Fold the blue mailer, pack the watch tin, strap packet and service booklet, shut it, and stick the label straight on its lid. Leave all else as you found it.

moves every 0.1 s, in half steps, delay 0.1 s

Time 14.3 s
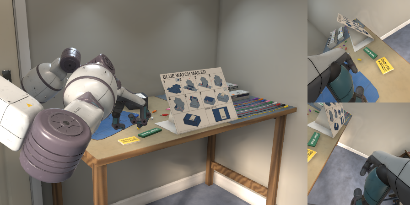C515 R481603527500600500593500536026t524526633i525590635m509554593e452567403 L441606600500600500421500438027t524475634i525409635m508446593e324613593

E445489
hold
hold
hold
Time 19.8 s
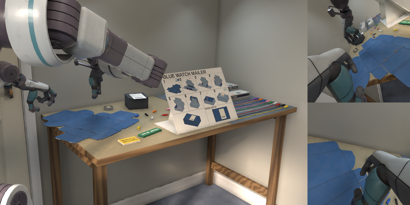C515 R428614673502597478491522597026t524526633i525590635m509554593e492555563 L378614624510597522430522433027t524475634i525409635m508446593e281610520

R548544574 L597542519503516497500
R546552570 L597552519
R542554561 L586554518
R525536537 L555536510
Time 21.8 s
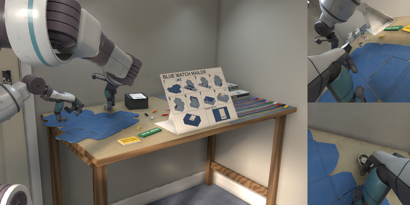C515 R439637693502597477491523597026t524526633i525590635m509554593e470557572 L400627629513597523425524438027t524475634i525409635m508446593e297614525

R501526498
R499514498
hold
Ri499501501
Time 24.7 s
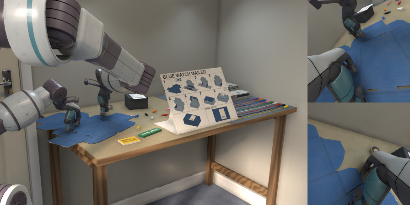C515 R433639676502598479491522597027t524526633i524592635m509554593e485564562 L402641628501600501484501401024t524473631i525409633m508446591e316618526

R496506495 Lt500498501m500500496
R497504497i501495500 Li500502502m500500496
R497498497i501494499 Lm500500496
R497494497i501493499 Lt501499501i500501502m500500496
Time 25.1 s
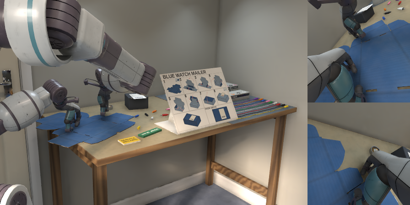C515 R433639676502598478491522597027t524526633i524593636m509554593e486564562 L402641628501600501484501401023t524472631i525410632m508446586e316619526

R497488497 Lm500499497
R494480493i501491498 Lt501500501m500499499
R490470488 Lt500501502m500499501
R486464481i502490497 Lm500500503
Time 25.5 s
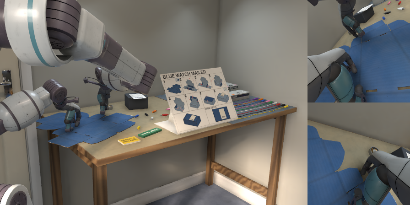C515 R432636676502598478492522597028t524526633i524594637m509554593e488562561 L402641628501600501484501401023t524471631i525411632m508446582e316619526

R482468472i502489496 Lt500502502i499499503m500500504
R484476473i502489496 Lm500500504
R505492511i502490498 Lm500500503
R531510554 Lm500500503
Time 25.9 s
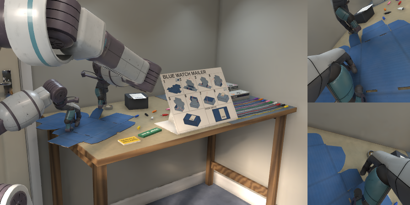C515 R431628673502598478491522597023t524526633i526585633m509554593e490561561 L402641628501600501484501401023t524471631i525411633m508446587e316618526

R531534560i500501501
R518554536i499506502 Lt500503502m500500502
R504554505i498507502e485512500 Lm500500502
R495530489
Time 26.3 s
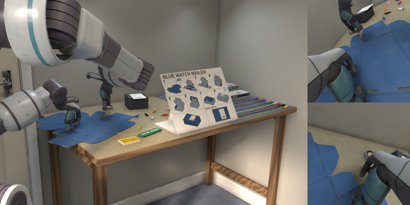C515 R435636681502597477491524597024t524526633i526587634m509554593e483562564 L402641628501600501484501401023t524472631i525411633m508446590e316619526

R481510468
R472504450i500501500
R473486449
R476466457
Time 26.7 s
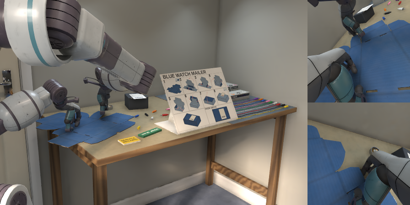C515 R431637673502597478491522597026t524526633i525591635m509554593e489564560 L402641628501600501484501401023t524472632i525411633m508446591e316618526

R472468452 Lm500500501
R466484443e530504481
R464510439i501495499e523512479
R467534443i501495499e514522477
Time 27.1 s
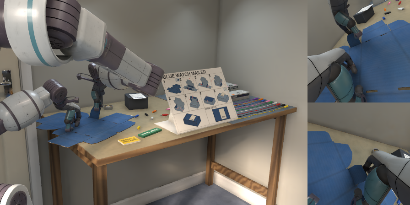C515 R425630662502598479491521597027t524526633i524593635m509554592e495565556 L402641628501600501484501401023t524472632i525411633m508446592e316619526

R477538461
R485536475i500498500
R492526488
R498504499
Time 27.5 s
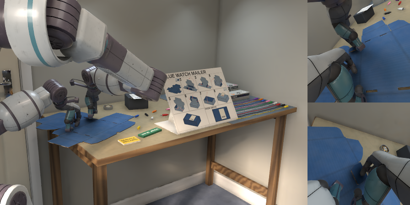C515 R420637654502597478491522597025t524526633i525589635m509554593e496569553 L402641628501600501484501401023t524472632i525411633m508446592e316619526

R502462506
R507424510
R520414521500506500500i500501500e516460514
R535434530500514500500e512464513
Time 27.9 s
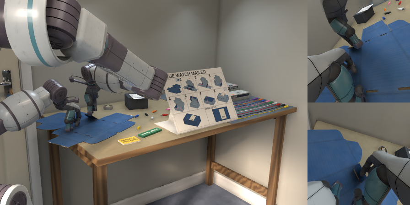C515 R422624656502598478493522597025t524526633i525589635m509554593e498563555 L402641628501600501484502401023t524472632i525411633m508446592e316619526

R554466543498524501500e505476511
R567490554498532501500i500501500 L503520495
R574504558500534500500 L514492492
R577502560500534500500 L534466487e522494521
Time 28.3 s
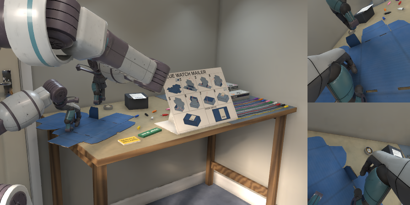C515 R433619664497597477510523597026t524526633i525590635m509554593e498560557 L403641628501600501484501401023t524472632i525411633m508446592e317619526

R579500559499536498500 L563464480m500500501e517480547
R579500559501536498500 L580484476e509470562
R574508556501536498500 L570522476e515482537
R569516554502534499500 L548542485498500501500e522498506
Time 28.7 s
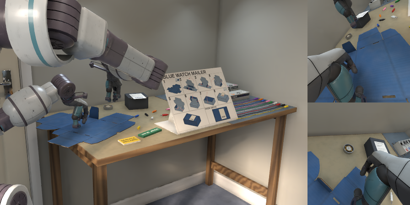C515 R449619677491597478535523591026t524526633i525590635m509554593e494557561 L416636624500600501483501401026t524474633i525410635m508446593e320615536

R556538545501524498500 L525544491e516506489
R542564532501514498500 L507538496e503506489
R523586516 L501532496
R510594507 Li500498502
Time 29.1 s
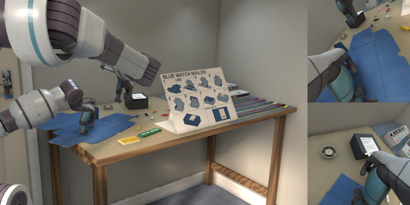C515 R460627686488597480549523584026t524526633i525591635m509554593e487558564 L421641623500600501484501401025t524473632i525410634m508446593e322615535

R504576505 Lt501501501
R501548504
R496520495 Lt501502502
R491510482 Li499498503
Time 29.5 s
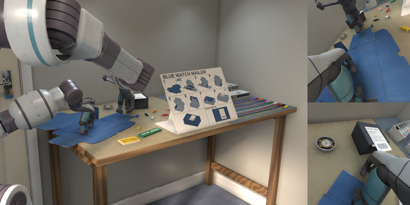C515 R461640686489597481549522584026t524526633i525590634m509554593e484562564 L421641623501600501484501401025t524473632i525410633m508446593e322615535

R490510480e519506486 Li499498504
R494510485i500500501e514502492
Lt501503503i499498505
R498510499
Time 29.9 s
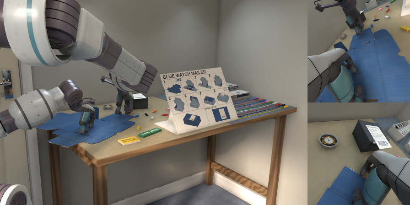C515 R459640682489598482549521584026t524526633i525591635m509554593e487563561 L421641623501600501484502401025t524474632i525410634m508446593e322615535

Li499497505
hold
Ri500499501 Lt502503503i499496505
R497510497
R494510493 L501532496
R496510493i500498501 Li499495504
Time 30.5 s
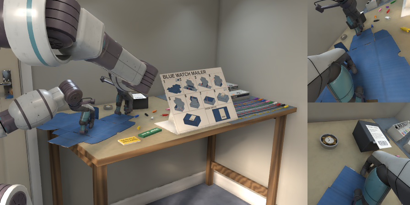C515 R459639682489598482549521584027t524526633i524593635m509554593e488563561 L421641623501600502484502401025t524474633i525411635m508446593e322615535

R496512495
Ri500495501 Li499494504
Lt502504502
R497512497i500494500 Li499494504
R497508497i501493500
R499504496i501492499 Li499493504
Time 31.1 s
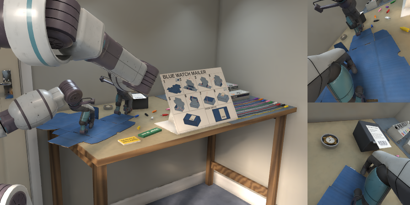C515 R458639682489598482549521584028t524526633i524595636m509554593e488563561 L421641623501600502484502401025t524474633i525411635m508446593e322615535

R499500496i501491499
R497496497i501490498 Lt503505503
R497490497
R496484493i501488497 Li499492505
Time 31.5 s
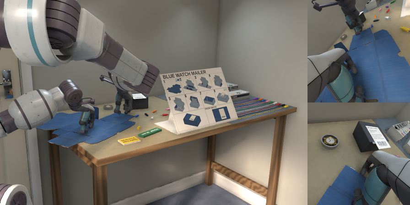C515 R458637681489598481549522584028t524526633i524595637m509554593e489562561 L421641623501600502484502401025t524474633i525411634m508446593e322615535

R492476486
R488472480i502487496 Lt503505502i498491505
R484474473
R481480468i502487496
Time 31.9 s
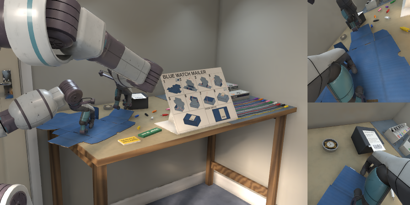C515 R457629679489598482549521584027t524526633i524592635m509554593e493561559 L421641623501600502484502401026t524474633i525411635m508446593e322615535

R477488463i502488497 Li498490505
R479492462e525500485
R497478476496494501500i500496501e528488490
R523462485496490501500i499500503 L501526498i498491505
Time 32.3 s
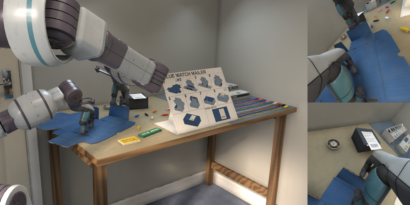C515 R454623672489598482548521585021t524526633i526581632m509554593e499560556 L421641622501600502484502401027t525474633i525409635m508446593e322615534

R549464474496480501500i499506503 L508498492
R561488452496472501500i499508502 L517472481t501504502
R568506438499468502500i499507501 L540470464t499500500
R564514439499468502500 L554484450t498497499i501504498
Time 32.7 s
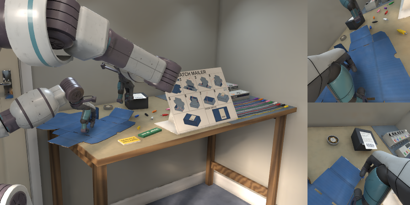C515 R466618663493598480532521592025t524526633i525589635m509554593e513558546 L425636619501600501484501401035t526478635i523401640m508446593e326616535

R546544450498478501500i500502500e544504448 L545518452t498496498i502508496e529508484
R528576465498490501500e519518466 L527542470e512508482
R512592484e500528479 L509548489e501508483
R505588495 L501540498i500502499e496506487
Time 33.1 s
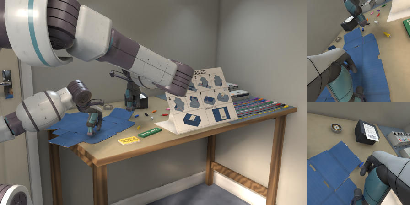C515 R474631656495598479522522595026t524526633i525590635m509554593e519560538 L432641612500600501484501401026t524474633i525409634m508446593e330617531

R501566498 L499530496t502500500
R501546496 L499530496t501500501
R495522491 Lt500501501i500500502
R491512484 Li500500503
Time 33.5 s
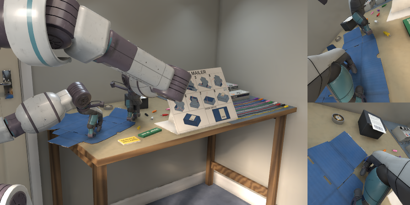C515 R473640654495598479523522595026t524526633i525590634m509554593e517564537 L432641612501600501484501401026t524474632i525409633m508446593e330617531

R491508484 Lt500501502
R492508486i499500501
Li499500504
R499508496
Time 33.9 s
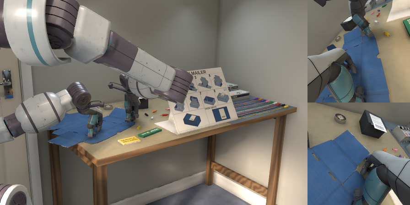C515 R471639652495598479523521595027t524526633i524593635m509554593e518565535 L432641612501600501484501401026t524474632i525409634m508446593e330617531

Lt500502502
Ri500497500 Lt500502502i499499504
Ri500496500
R499508496 Li499499504
R498506492i500495500 L499530496t500502502
R498504494 Lt500502503
R499502496i501493500 Li499498505
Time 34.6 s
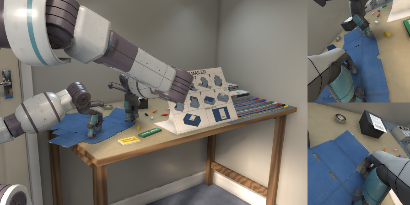C515 R471639651495598480523521595028t524526633i524594636m509554593e519565535 L432641612501600502484502401026t524474633i525410634m508446593e330618531

R499498496i501492499
R499494496i501491499
R497488497i501490498 Li499497504
R495484495i502489497 Li499496504
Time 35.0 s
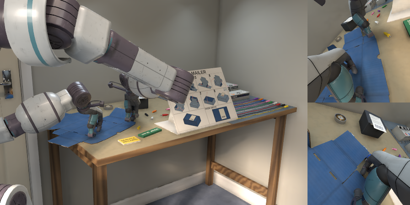C515 R472638651495598479523522595028t524526633i524595637m509554593e519564535 L432641612501600502484502401026t524474634i525411635m508446593e330618531

R494490493
R495498495i502488496 Lt501502502
Ri502488496 Li499495504
R501502502500500500500i502487496 L501502502500500500500
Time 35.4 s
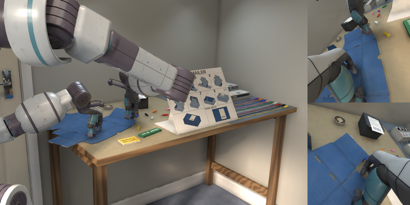C515 R472635651495598479524521595028t524526633i524593636m509554593e520563535 L432641612501600502484502401026t524474634i525411635m508446593e330618531

hold
Lt501501500i499495502
Lt500499499
Ri500498499 Lt500499498
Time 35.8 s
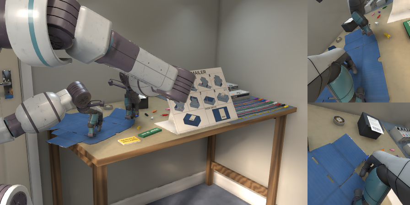C515 R472635651495598479524521595023t524526633i526584633m509554593e520563534 L433640612502600503484503401029t525476635i524409637m508446593e330618531

Ri500499500 Lt500498499i500497500
R497502497i500501500 L498512501t500499499
R490490486498498501500i500503501 L497526497495500504500i500498499
R483478476496498501500i499503501 L494538493493500504500
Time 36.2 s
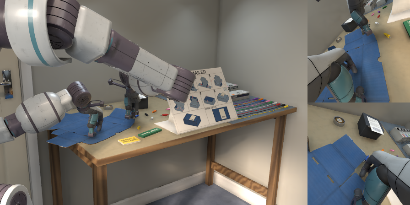C515 R471634651495598479524521595023t524526633i526584633m509554593e520563534 L433640613501600503484503401027t525474634i524408636m508446593e330618531

R482474472i499505501 L493538491i500499501
R489478484i499504501 L494536493
R516488529 Lt499501501
R535502565 Lt499502502i499502504
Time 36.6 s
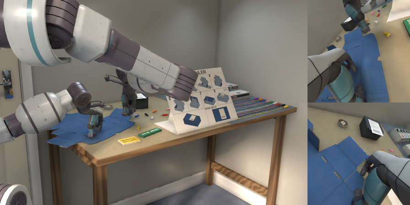C515 R468628646495597478523522595026t524526633i525590635m509554593e521561534 L433641612501600502484502401027t525473632i525406633m508446593e330618531

R531536560 Li500503504
R517560531e479514514 Li500504504
R504552505 Lt499502502
R492528488 Li500504504
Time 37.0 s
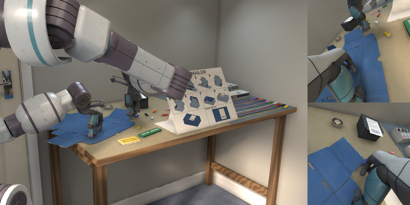C515 R474636656495597477523524594026t524526633i525590635m509554593e517563538 L433641612502600502484502401028t525474632i525407634m508446593e330618531

R480512466 Lt499501503
R472500450 Li500504505
R475478453
R473468456 Li500504504
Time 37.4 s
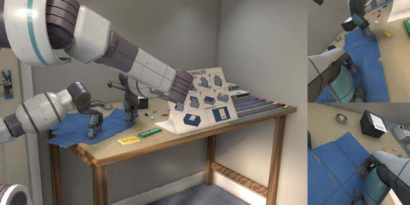C515 R470637648495598479523522595030t524526633i524598637m509554593e521564532 L432641612501600502484502401028t524475633i525409635m508446593e330618531

R465472448i502489498e525490477 Lt499500502
R457488435i503484497e522496475
R454516432i503478496e515508473 L501538496495502504500t500500502i499497504
R454544432i504472495e508520475 Lt501500502i499493504
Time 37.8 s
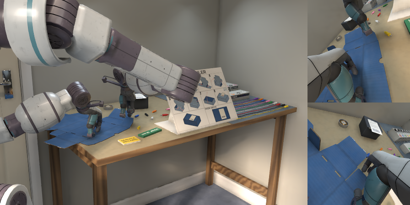C515 R465628639496598482525518595036t524526633i522610636m509554593e526562527 L432641611501600501485501401023t522475633i526417634m508446593e330617530

R459566441i505467495e499524482 L501536504i498490505
R465576449485492504500i506460494 Lt503501502i497487505
R471564462i507455493 Lt505501503i497485506
R475528478t501500500i508451490 Li497483506
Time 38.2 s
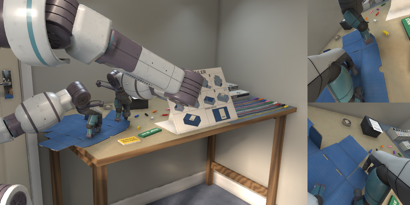C515 R461635631496598483526517595038t524526633i522614636m509554593e526566523 L432641610501600499484499401021t521474632i526419633m508446593e330618530

R480474489t500500501i507455488 Lt506501503i497481506
R484436494t499500500i507463486 L497526503i497480506
R486428494t499500500i505471487 L495498491503498503500t506502503i497480506
R496436501496492501500t501500500i501495497 L491470475505494503500i497482505e494504493
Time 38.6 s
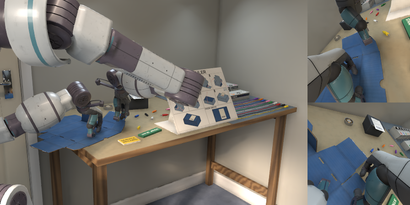C515 R459626629495598479524522595014t524526633i529568625m509554593e527563525 L432640610500600500483500401027t526474635i525407636m508446593e330618530

R500456515501480502500t501500500i497514506 L487460454513488501500t500502500i497488503e486508473
R494496514503466503500i497518508 L484466428522482498500t497500498i500506498e481516447
R491516511503462503500i497515506 L480482412525480499500i502512497e479524431
R493516510505462503500i498511505 L481494418523480500500i502512497e480522435
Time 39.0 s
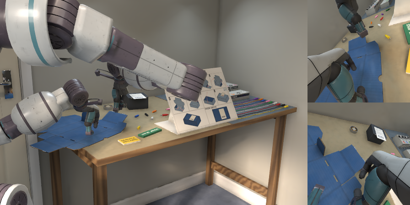C515 R458621632498598480503520598023t525526633i526584632m509554593e529560525 L429633597501599514495514401030t525475634i524403637m508446593e326622521

R492516515505462505500 L488526443515488500500
R492520515505462505500i499504502 L493556469506494500500
R492522515505462505500e502496501 L496556487
R491520513507464504500e501494502 L498538494
